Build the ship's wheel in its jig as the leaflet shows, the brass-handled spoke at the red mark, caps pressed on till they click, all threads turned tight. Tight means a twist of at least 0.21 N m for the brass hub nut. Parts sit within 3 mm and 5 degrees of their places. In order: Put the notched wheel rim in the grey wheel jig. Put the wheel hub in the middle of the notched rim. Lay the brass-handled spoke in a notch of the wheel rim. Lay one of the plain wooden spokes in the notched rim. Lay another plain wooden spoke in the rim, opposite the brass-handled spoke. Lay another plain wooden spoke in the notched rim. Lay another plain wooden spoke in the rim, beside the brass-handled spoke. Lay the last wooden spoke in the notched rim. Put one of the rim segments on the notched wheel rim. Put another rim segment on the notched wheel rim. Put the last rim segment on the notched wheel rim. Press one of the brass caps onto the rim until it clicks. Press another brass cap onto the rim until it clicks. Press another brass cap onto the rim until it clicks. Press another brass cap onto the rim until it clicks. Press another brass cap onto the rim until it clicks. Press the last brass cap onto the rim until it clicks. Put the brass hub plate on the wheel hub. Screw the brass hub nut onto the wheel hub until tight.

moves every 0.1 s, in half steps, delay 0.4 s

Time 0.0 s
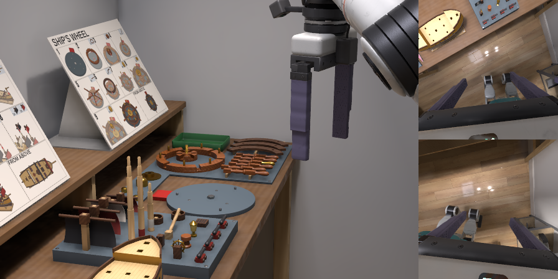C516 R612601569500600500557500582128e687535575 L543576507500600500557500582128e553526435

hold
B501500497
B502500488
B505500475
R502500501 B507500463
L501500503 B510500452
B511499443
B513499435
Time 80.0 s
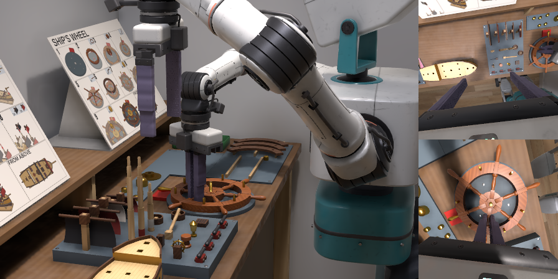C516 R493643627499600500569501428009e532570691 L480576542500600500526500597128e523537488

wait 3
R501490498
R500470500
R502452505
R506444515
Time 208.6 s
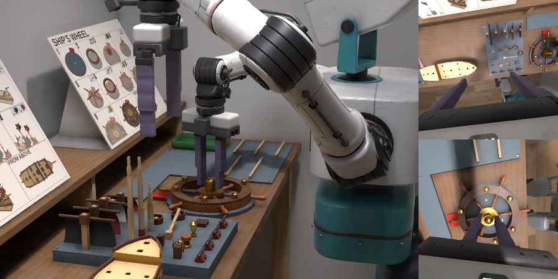C516 R501637635500600500593500463037e538575700 L480576542500600500526500597128e523537488

R500500500500388500500
R500500500500388500500
R500500500500386500500
R500500500500394500500
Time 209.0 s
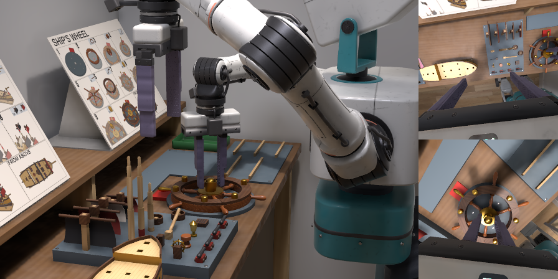C516 R501637635500600500593500537037e537577701 L480576542500600500526500597128e523537488

R500500500500434500500
hold
R500500500
R500500500502500501500
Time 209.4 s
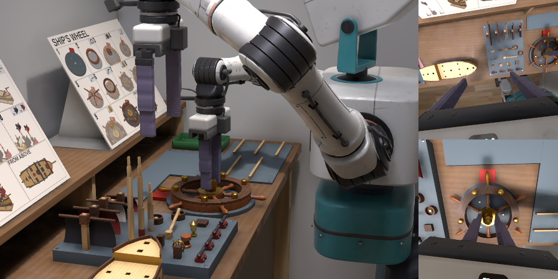C516 R501637635500600500525500597037e537580701 L480576542500600500526500597128e523537488

hold
R500500500500500500463
hold
hold
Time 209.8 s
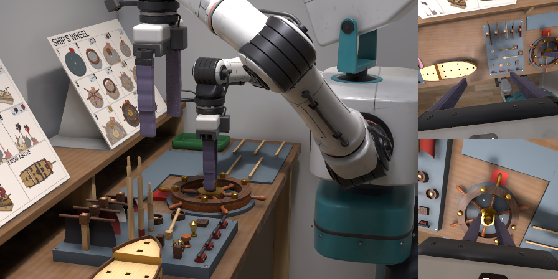C516 R501637635500600500515500599037e537580701 L480576542500600500526500597128e523537488

hold
hold
hold
R500500500500508500500
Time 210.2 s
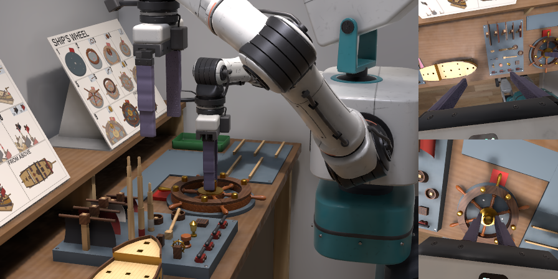C516 R501637635500600500515500599037e537580700 L480576542500600500526500597128e523537488

R500500500500546500500e502492501
R500500500500586500500
R500500500500604500500
R500500500500608500500
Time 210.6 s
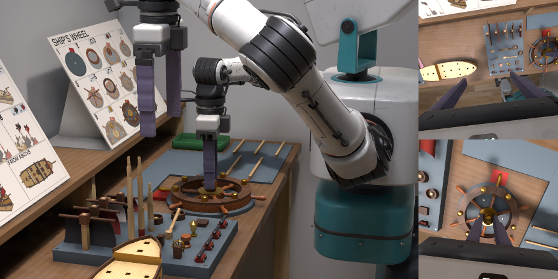C516 R501637635500600500517500599028e537580700 L480576542500600500526500597128e523537488

R500500500500608500500e504488502
R500500500500608500500
R500500500500610500500
R500500500500610500500
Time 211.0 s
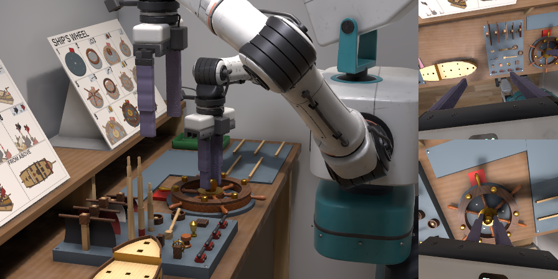C516 R501637635500600500571500570028e537579700 L480576542500600500526500597128e523537488

R500500500500608500500e503484499
R500500500500608500500
R500500500500608500500
R500500500500608500500
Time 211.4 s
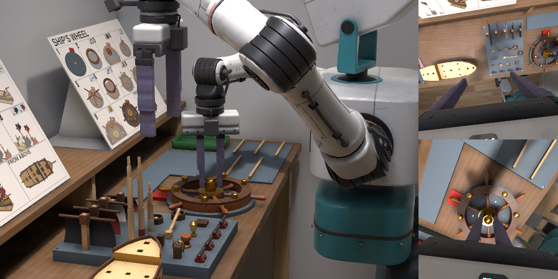C516 R501637635500600500600500496028e537577700 L480576542500600500526500597128e523537488

R500500500500608500500
R500500500500610500500e502484496
R499500502500610500500
R499500502500606500500
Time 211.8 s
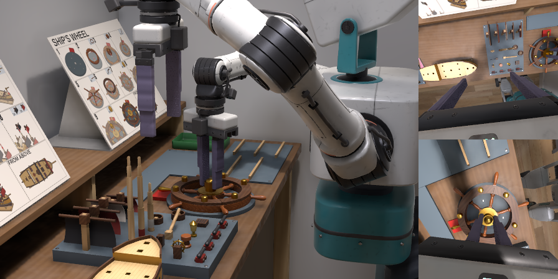C516 R501637635500600500557500418028e538573700 L480576542500600500526500597128e523537488

R499500502502592501500
R499500502503576499500
R499500502501558498500
R499500502500546500500
